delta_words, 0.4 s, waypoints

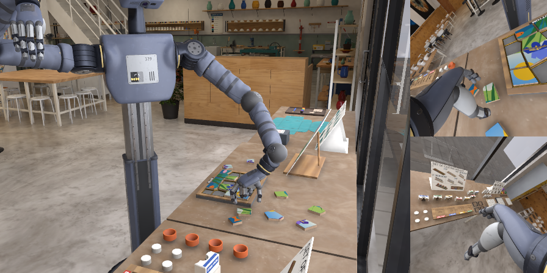R -446 57 958, 0 100 0, 35 0 -94, 96, tips 15 -12 123, 21 106 124, 4 106 125, -13 107 122, -28 104 102. L 153 630 1211, 0 100 0, 100 0 2, 76, tips 15 -1 124, 24 -92 126, 6 -92 126, -10 -40 66, -22 -39 60. Camera 696, 0 29 96, 100 1 0

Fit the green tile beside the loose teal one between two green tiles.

R right 0 tipaway 0 L left 7 down 31 near 11 cw 8i500500500m500500500r500500500l500500500
